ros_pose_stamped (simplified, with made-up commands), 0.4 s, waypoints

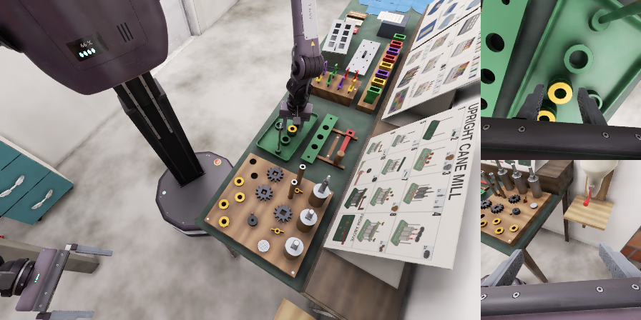R 462 -283 214, 47 67 -57, 82 -57 0, 110. L 264 445 22, 0 0 -100, -70 -71 0, 49. Base. Camera 680 18 766, -47 20 -86, 53 84 -9
right_pose: {position: {x: 0.4620, y: -0.2834, z: 0.2136}, orientation: {x: -0.786, y: -0.411, z: -0.410, w: 0.213}}
right_gripper: {position: 0.1100}
left_pose: {position: {x: 0.2644, y: 0.4452, z: 0.0220}, orientation: {x: 0.925, y: -0.379, z: -0.001, w: 0.001}}
left_gripper: {position: 0.0489}
base: {forward: 0.0000, left: 0.0000, turn_left: 0.000}

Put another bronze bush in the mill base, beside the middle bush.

right_pose: {position: {x: 0.4620, y: -0.2830, z: 0.2137}, orientation: {x: -0.786, y: -0.411, z: -0.410, w: 0.214}}
left_pose: {position: {x: 0.2581, y: 0.4306, z: 0.0591}, orientation: {x: 0.925, y: -0.379, z: -0.001, w: 0.001}}
base: {forward: 0.0001, left: -0.0001, turn_left: 0.000}
